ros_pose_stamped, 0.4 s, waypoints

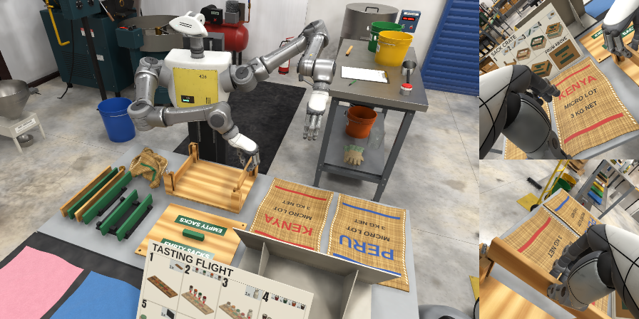R 594 298 152, -1 1 -100, 18 98 1, 5, tips 17 40 134, 25 62 135, 7 61 135, -11 61 131. L 481 528 273, 0 -1 -100, -99 16 0, 104, tips 9 10 133, 25 -112 135, 6 -113 135, -11 -113 131. Base. Camera 1584 356 918, -80 -7 -60, -11 99 2
right_pose: {position: {x: 0.5939, y: 0.2981, z: 0.1517}, orientation: {x: -0.092, y: -0.996, z: -0.006, w: 0.004}}
right_gripper: {position: 0.0050}
right_thumb: {thumb_x: 0.0169, thumb_y: 0.0403, thumb_z: 0.1339}
right_index: {index_x: 0.0246, index_y: 0.0616, index_z: 0.1351}
right_middle: {middle_x: 0.0069, middle_y: 0.0614, middle_z: 0.1350}
right_ring: {ring_x: -0.0110, ring_y: 0.0606, ring_z: 0.1311}
left_pose: {position: {x: 0.4807, y: 0.5278, z: 0.2726}, orientation: {x: 0.646, y: -0.763, z: 0.003, w: 0.002}}
left_gripper: {position: 0.1037}
left_thumb: {thumb_x: 0.0088, thumb_y: 0.0099, thumb_z: 0.1331}
left_index: {index_x: 0.0248, index_y: -0.1123, index_z: 0.1349}
left_middle: {middle_x: 0.0065, middle_y: -0.1126, middle_z: 0.1353}
left_ring: {ring_x: -0.0113, ring_y: -0.1132, ring_z: 0.1313}
base: {forward: 0.0000, left: 0.0000, turn_left: 0.000}

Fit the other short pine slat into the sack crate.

right_pose: {position: {x: 0.5939, y: 0.2981, z: 0.1477}, orientation: {x: -0.093, y: -0.996, z: -0.006, w: 0.003}}
right_gripper: {position: 0.0000}
right_thumb: {thumb_x: 0.0119, thumb_y: 0.0583, thumb_z: 0.1269}
right_index: {index_x: 0.0229, index_y: 0.0517, index_z: 0.1311}
right_middle: {middle_x: 0.0064, middle_y: 0.0575, middle_z: 0.1338}
right_ring: {ring_x: -0.0109, ring_y: 0.0582, ring_z: 0.1301}
left_pose: {position: {x: 0.4808, y: 0.5274, z: 0.2728}, orientation: {x: 0.645, y: -0.764, z: 0.000, w: 0.001}}
base: {forward: -0.0002, left: 0.0003, turn_left: 0.000}
